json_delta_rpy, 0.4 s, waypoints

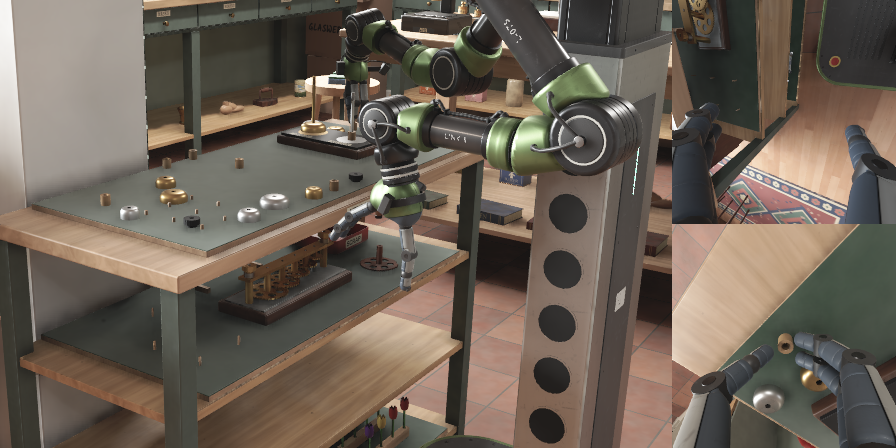R 662 -481 47, 0 0 -100, -77 64 1, 21, tips 0 -19 145, 12 19 146, -12 19 146. L 176 216 -8, 39 -2 -92, -92 5 -39, 126, tips 0 75 145, 12 -74 147, -12 -74 147. Base. Camera -638 1573 565, 52 -80 -31, -83 -55 3

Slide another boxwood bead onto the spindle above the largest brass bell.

{"right": {"position": {"x": 1.1, "y": -0.6, "z": -17.2}, "rotation": {"roll": -0.4, "pitch": -0.2, "yaw": 0.0}, "grip": 0.10, "thumb": {"thumb_x": 0.0, "thumb_y": 4.0, "thumb_z": 0.0}, "index": {"index_x": 0.0, "index_y": -4.0, "index_z": 0.0}, "middle": {"middle_x": 0.0, "middle_y": -4.0, "middle_z": 0.0}}, "left": {"position": {"x": 0.2, "y": -0.1, "z": 0.0}}}
